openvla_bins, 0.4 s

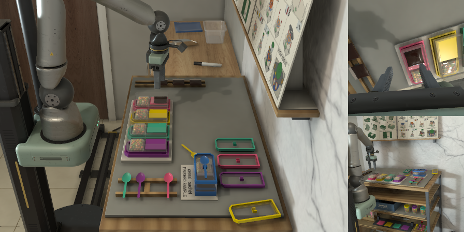R -52 -126 1490, 0 85 53, -22 52 -82, 57. Base. Camera 799, 0 -85 -53

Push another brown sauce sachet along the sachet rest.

128 100 169 128 216 183 134 128 128 128
